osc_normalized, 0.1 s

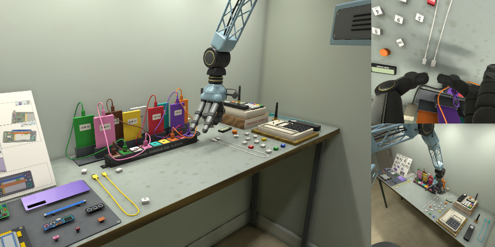R 687 374 892, -4 3 -100, -77 63 5, 17, tips 0 -22 158, 30 123 159, 0 19 160, -30 117 164. Base. Camera -398 589 1231, 95 -9 -29, -9 -100 0

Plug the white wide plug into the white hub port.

[0.003, -0.006, -0.032, 0.000, 0.000, 0.000, 0.77, 0.000, 0.000, 0.000, 0.000, 0.000, 0.000, 0.000, 0.000, 0.000, 0.000, 0.008, -0.003, 0.000, 0.000, 0.000]
